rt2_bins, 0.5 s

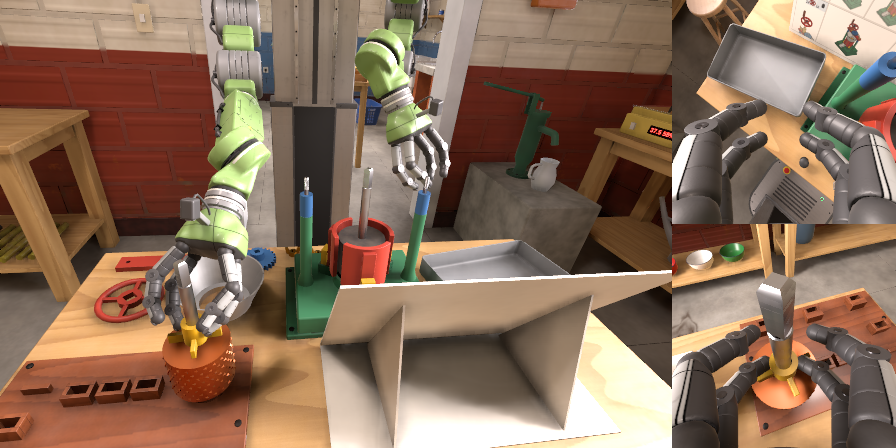R 712 -221 152, 76 -23 -60, -29 -96 0, 43, tips 19 -30 147, 18 30 146, -18 19 148, -18 -21 148. L 429 196 229, 33 42 -84, 55 -81 -19, 34, tips 18 25 147, 18 -24 147, -18 -25 147, -18 25 147. Base. Camera 1051 -90 490, -85 14 -50, 13 99 5

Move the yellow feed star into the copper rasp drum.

0 128 128 124 128 128 128 167 128 128 128 128 128 128 128 128 128 128 128 128 116 78 127 159 63 115 186 128 128 128 128 128 128 128 128 128 128 128 128 128 128 128
